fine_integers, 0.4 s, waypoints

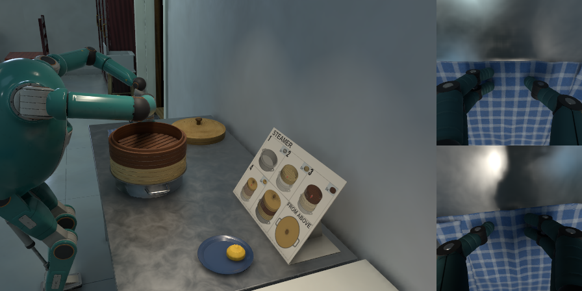R 480 51 17, 0 0 -100, -100 8 0, 43, tips 0 -31 146, 12 29 146, -12 30 146. L 493 333 17, 0 1 -100, 100 -7 -1, 43, tips 0 31 145, 12 -30 146, -12 -30 146. Base. Camera 196 -1496 764, 35 84 -42, 93 -36 6
48000,5062,1658,-21315,23052,13,4330,0,-3093,14572,1151,2929,14593,-1151,2965,14618,49281,33308,1671,-22895,-21381,-27,4317,0,3051,14516,1151,-2976,14631,-1152,-2976,14634,0,0,0

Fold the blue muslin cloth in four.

48037,5007,1170,-21310,23075,-21,2957,0,-2283,14523,1151,2311,14661,-1152,2234,14690,49294,33360,1270,-22921,-21407,-54,3103,0,2525,14514,1151,-2302,14614,-1152,-2308,14619,-5,9,0
